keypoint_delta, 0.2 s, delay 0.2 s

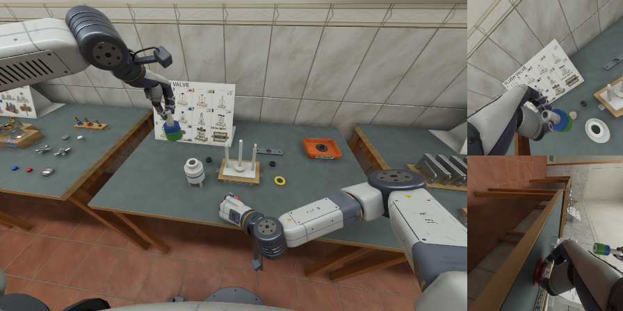R -1 526 285, 9 60 79, -99 -3 13, 9, tips 14 30 124, 15 63 126, 7 44 67, -10 40 59, -21 40 54. L -207 244 437, 0 100 0, -13 0 -99, 18, tips 15 -28 124, 24 -61 125, 6 -61 125, -10 -43 56, -22 -42 51. Base. Head 3 45. Camera 542, 0 70 71, 100 0 0

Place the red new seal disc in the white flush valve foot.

R503442519491500500508500498t501505499i501495499m500501500r500501499l500501499 L500500500502500515498500485t501493498i499506498m500503499r500500500l500500500 B500500500 E499500
